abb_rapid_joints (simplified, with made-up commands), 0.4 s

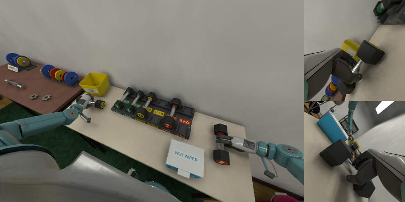R joints 42 46 -64 63 -36 57 56, 468 -224 33, 25 46 -85, -3 88 47, 27, tips 15 25 124, 21 69 125, 4 67 125. L joints -12 65 -21 78 119 27 -58, 417 623 30, 42 40 -81, -86 -12 -50, 27, tips 15 -26 125, 21 -68 125, 4 -69 125. Torso joints 368. Base. Head 23 49. Camera 121 31 621, 61 26 -75, 39 -92 0
T_ROB_R: MoveAbsJ [42.5,46.4,-64.0,62.7,-36.2,57.5,56.1], v10, fine, tool0;
T_ROB_R: g_MoveTo 27.5;
T_ROB_R: Set_thumb [15.0,25.5,124.2];
T_ROB_R: Set_index [21.4,68.7,125.0];
T_ROB_R: Set_middle [4.0,67.2,125.3];
T_ROB_L: MoveAbsJ [-11.8,64.9,-20.8,78.4,119.3,27.4,-57.7], v10, fine, tool0;
T_ROB_L: g_MoveTo 27.5;
T_ROB_L: Set_thumb [15.3,-26.3,124.6];
T_ROB_L: Set_index [20.8,-68.5,125.1];
T_ROB_L: Set_middle [4.4,-68.9,125.0];
Set_torso [367.6];
Set_base [0.0,0.0,0.0];
Set_head [22.9,48.8];

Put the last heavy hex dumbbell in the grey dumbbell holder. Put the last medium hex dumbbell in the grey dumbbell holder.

T_ROB_R: MoveAbsJ [42.4,46.4,-64.0,62.8,-36.3,57.2,56.1], v10, fine, tool0;
T_ROB_R: g_MoveTo 18.9;
T_ROB_R: Set_thumb [15.1,31.4,124.2];
T_ROB_R: Set_index [21.4,62.6,125.0];
T_ROB_R: Set_middle [3.9,66.4,125.1];
T_ROB_L: MoveAbsJ [-11.5,64.7,-20.8,78.1,118.9,27.3,-57.5], v10, fine, tool0;
T_ROB_L: g_MoveTo 4.8;
T_ROB_L: Set_thumb [15.4,-34.0,124.7];
T_ROB_L: Set_index [20.8,-62.2,125.2];
T_ROB_L: Set_middle [4.4,-65.4,125.1];
